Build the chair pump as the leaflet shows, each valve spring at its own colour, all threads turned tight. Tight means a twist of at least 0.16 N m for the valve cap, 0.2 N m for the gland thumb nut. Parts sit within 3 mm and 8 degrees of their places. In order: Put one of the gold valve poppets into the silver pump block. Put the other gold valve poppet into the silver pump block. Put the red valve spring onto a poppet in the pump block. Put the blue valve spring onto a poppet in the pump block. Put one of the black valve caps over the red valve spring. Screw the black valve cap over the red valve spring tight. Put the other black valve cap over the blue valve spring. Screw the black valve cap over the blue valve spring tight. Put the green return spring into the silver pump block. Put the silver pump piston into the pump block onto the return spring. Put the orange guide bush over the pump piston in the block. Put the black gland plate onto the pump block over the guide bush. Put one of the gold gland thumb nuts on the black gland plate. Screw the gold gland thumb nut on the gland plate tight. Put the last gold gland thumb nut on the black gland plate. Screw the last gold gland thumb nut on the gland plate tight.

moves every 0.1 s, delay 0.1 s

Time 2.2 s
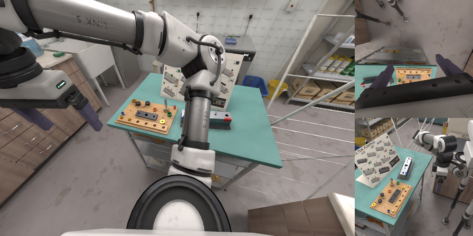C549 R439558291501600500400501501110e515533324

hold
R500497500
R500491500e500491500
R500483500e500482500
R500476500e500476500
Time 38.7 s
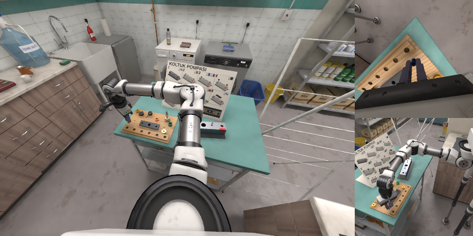C549 R429635362500600500428500569013e513572337

R552481495
R557485494499499500500
R558487494499499500500
R558490495
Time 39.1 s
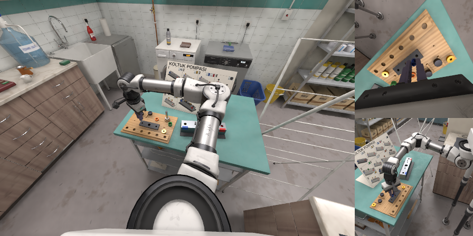C549 R450627360499600500427499568013e532567331

R558491494500499499500
R559492494
R560494494499499500500
R559496495499499500500
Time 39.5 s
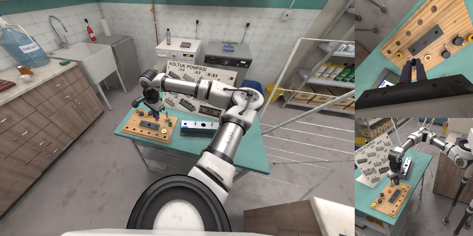C549 R474624357500600500426500567013e552565320

R559498495e538505464
R558499494500499499500
R554502494
R546505495500499500500
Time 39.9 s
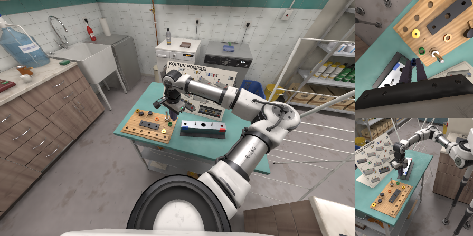C549 R497623355500600500425500566013e569567305

R534509497
R521512498
R511510499
R504506499
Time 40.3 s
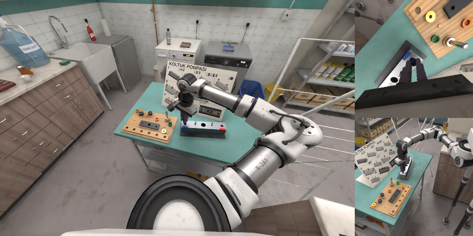C549 R510627354499600500425500566013e576569295

hold
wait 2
R501501500
R503502501
R503504500
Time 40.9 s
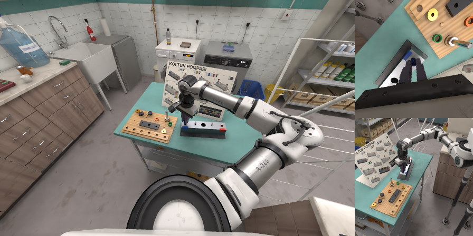C549 R510628354500600500425500566013e577570294

R501504500
R500504500
R500504500
R500503500
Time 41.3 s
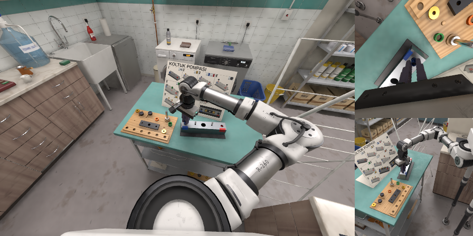C549 R511629354500600500425500566013e577570294

hold
hold
R500503500
R500505500
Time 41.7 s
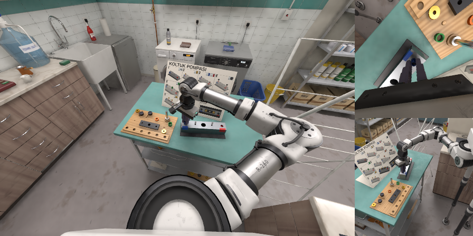C549 R511630354499600500425500566013e577571294

R500505500
R500503500
hold
R500501500
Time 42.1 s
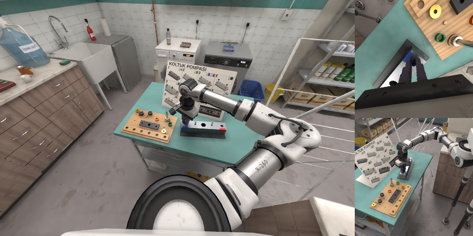C549 R511632354500600500425500566013e577572294

hold
hold
hold
R500500500500500500526
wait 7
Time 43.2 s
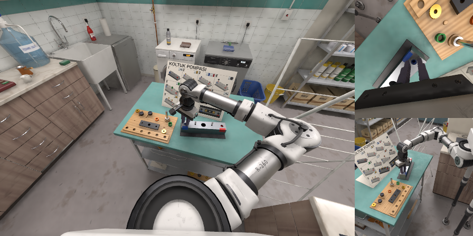C549 R511632354499600500425500566026e577572294

hold
hold
R500496500
R500489500
R497480502
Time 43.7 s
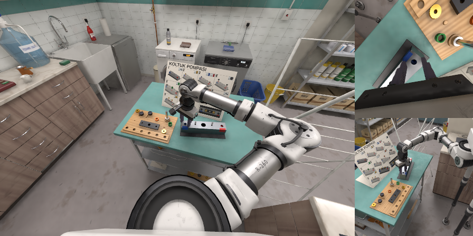C549 R511632354499600500425500566039e577571294

R492472504
R481470510
R468472517
R457479523
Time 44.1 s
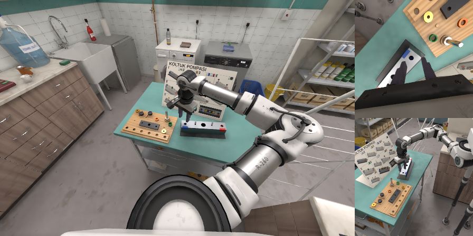C549 R508622356500600500425500566039e575566297

R451488525
R449496527
R449502527
R449508527
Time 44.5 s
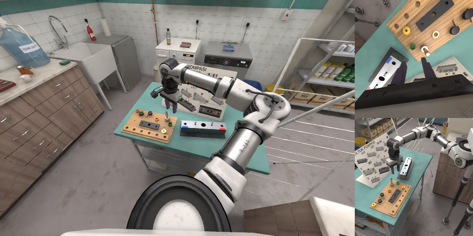C549 R489616366500600499425500566039e561562312

R450513526
R452518525
R455524524
R461529521
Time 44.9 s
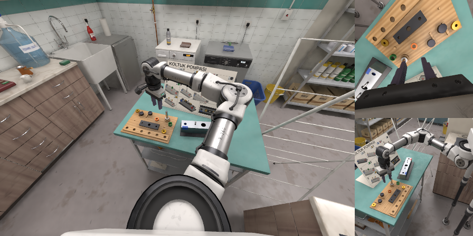C549 R469620376500600499425500566039e542564326

R470531516
R482529510
R492523505
R498516502
